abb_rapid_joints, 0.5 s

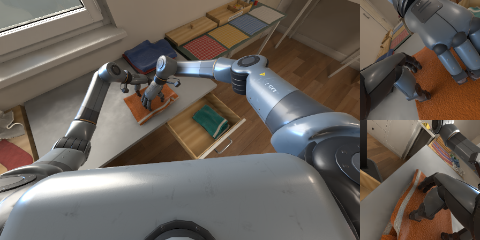R joints 74 20 -95 53 -43 60 82, 501 99 786, -2 3 -100, -55 83 3, 69, tips 17 3 124, 27 89 125, 6 90 125, -16 90 121. L joints 24 29 -11 74 -117 68 127, 600 157 786, 2 -3 -100, -55 84 -3, 70, tips 17 -3 123, 27 -89 124, 6 -90 125, -16 -90 121. Torso joints 622. Base. Head -5 64. Camera 112 -5 1356, 44 -4 -90, -9 -100 0
T_ROB_R: MoveAbsJ [73.6,20.3,-95.0,52.8,-43.3,60.5,81.7], vmax, fine, tool0;
T_ROB_R: g_MoveTo 69.4;
T_ROB_R: Set_thumb [17.1,3.5,123.8];
T_ROB_R: Set_index [27.4,89.2,125.2];
T_ROB_R: Set_middle [5.6,89.6,124.8];
T_ROB_R: Set_ring [-16.4,89.7,120.7];
T_ROB_L: MoveAbsJ [24.5,29.3,-11.4,74.1,-117.3,68.4,127.4], vmax, fine, tool0;
T_ROB_L: g_MoveTo 69.8;
T_ROB_L: Set_thumb [16.9,-3.3,123.4];
T_ROB_L: Set_index [27.5,-89.3,124.4];
T_ROB_L: Set_middle [5.6,-90.0,124.8];
T_ROB_L: Set_ring [-16.4,-89.7,120.8];
Set_torso [622.4];
Set_base [0.0,0.0,0.0];
Set_head [-4.9,63.9];

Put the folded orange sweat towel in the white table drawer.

T_ROB_R: MoveAbsJ [73.2,20.0,-95.2,52.2,-43.4,60.4,81.3], vmax, fine, tool0;
T_ROB_R: g_MoveTo 69.0;
T_ROB_R: Set_thumb [17.2,3.6,123.8];
T_ROB_R: Set_index [27.1,89.4,125.2];
T_ROB_R: Set_middle [5.6,89.8,124.8];
T_ROB_R: Set_ring [-16.2,90.0,120.7];
T_ROB_L: MoveAbsJ [24.4,29.1,-11.6,73.5,-117.3,67.9,126.9], vmax, fine, tool0;
T_ROB_L: g_MoveTo 70.0;
T_ROB_L: Set_thumb [17.0,-3.3,123.4];
T_ROB_L: Set_index [27.1,-88.9,124.3];
T_ROB_L: Set_ring [-16.1,-89.1,120.8];
